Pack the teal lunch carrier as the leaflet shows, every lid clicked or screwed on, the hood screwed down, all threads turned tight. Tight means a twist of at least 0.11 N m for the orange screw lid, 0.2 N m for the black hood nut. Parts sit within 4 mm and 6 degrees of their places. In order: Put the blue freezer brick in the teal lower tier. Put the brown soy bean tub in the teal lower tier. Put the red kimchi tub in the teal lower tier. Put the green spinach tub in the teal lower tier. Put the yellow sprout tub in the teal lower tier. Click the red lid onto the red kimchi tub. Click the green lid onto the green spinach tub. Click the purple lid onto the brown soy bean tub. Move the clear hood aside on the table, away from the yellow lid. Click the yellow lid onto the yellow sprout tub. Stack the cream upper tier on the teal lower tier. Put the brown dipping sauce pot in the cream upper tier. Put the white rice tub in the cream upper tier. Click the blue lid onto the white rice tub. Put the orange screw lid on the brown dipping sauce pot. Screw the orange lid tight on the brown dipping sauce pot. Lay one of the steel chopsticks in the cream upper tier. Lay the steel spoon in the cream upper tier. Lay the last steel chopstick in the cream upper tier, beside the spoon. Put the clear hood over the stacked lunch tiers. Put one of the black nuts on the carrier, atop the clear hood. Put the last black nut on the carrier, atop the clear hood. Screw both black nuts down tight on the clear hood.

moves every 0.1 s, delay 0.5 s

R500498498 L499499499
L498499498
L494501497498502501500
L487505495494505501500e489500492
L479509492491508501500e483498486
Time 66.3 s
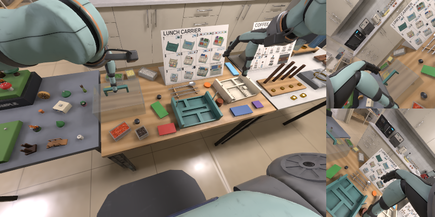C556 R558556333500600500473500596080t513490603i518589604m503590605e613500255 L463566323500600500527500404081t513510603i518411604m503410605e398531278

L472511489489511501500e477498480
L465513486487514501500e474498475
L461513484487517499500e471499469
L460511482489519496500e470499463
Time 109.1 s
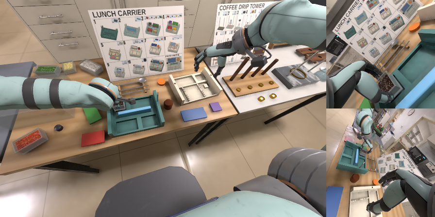C559 R542573332500600500411500545055t512505605i518573606m503573605e618519276 L457612324496600500524500403043t513491604i518436605m503435605e397544275

L500504498
L500504498
L499504499
L499502499
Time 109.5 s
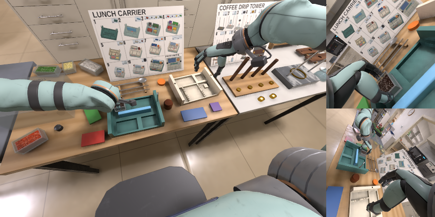C559 R542573332500600500411500545055t512505605i518573606m503573605e618519276 L457615324496600499524500403043t513491604i518436605m503435605e398546275

hold
hold
L499499499
hold
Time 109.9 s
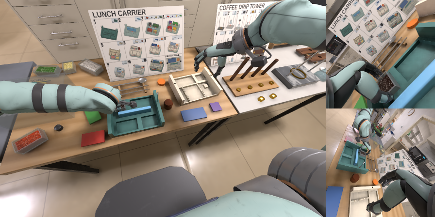C559 R542573332500600500411500545055t512505605i518573606m503573605e618519276 L457617324496600500524500403043t513491604i518435605m503435605e398548275

hold
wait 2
L499498499
hold
hold
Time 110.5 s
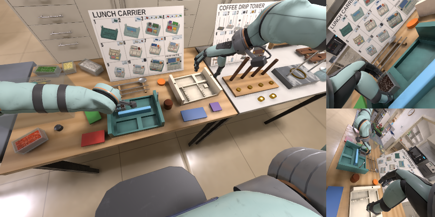C559 R542573333500600500411500545055t512505605i518573606m503573605e618519276 L457617324496600499524500403043t513491604i518435605m503435605e398548275

hold
L500499499t500490499i499506499m501504499
L500501498t500498500i500501500m500501500
Lt500501500i500499500m500499500
L500501498t500501500i500499500m500498500
Lt500502500i500498500m500498500
Lt500503500i500498500m500498500
Lt500504500i500497500m500497500
Lt500502500
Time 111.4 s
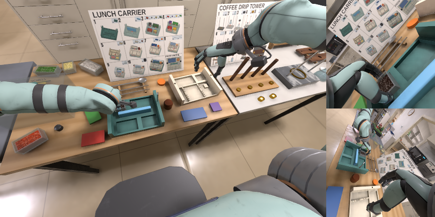C559 R542573332500600500411500545055t512505605i518573606m503573605e618519276 L457617324496600500524501403045t513492604i518434605m503434605e398548275

hold
hold
hold
hold
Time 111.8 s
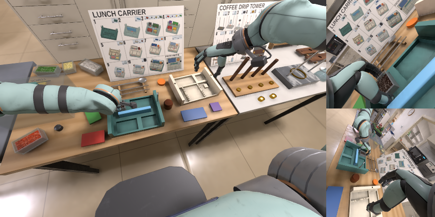C559 R542573332500600500411500545055t512505605i518573606m503573605e618519276 L457618324496600499524500403050t513494604i518432605m503432605e398548275

hold
L500498498
hold
L499499498
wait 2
L499489499
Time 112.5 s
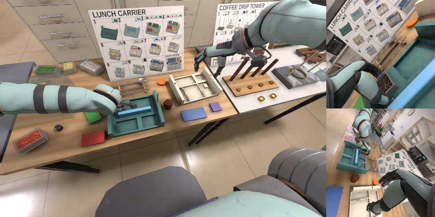C559 R542573332500600500411500545055t512505605i518573606m503573605e618519276 L457618324496600500524500403053t513495604i518430605m503430605e398548275

L498479497t500502500i500496500m500496500
L494470491500498500500t500504500i500493500m500493500
L488465483501496500500t500503500
L478470472501495500500
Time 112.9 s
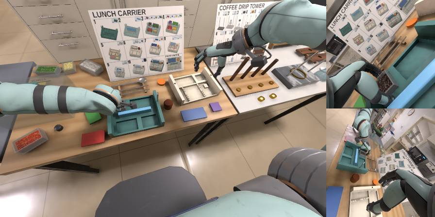C559 R542573332500600500411500545055t512505605i518573606m503573605e618519276 L457618323496600500524500403053t513495604i518430605m503430605e398548275

L470479463501493500500
L465484462501492500500
L461484465501492501500
L456484474500491501500
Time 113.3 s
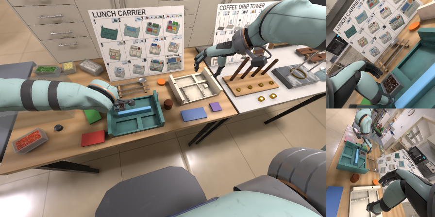C559 R542573332500600500411500545055t512505605i518573606m503573605e618519276 L456610322496600500525501403058t513497604i518427605m503426606e396543274

L452485483500491500500
L450486493501492500500
L449486501501492501500e485490459
L451487505501493501500e490489464
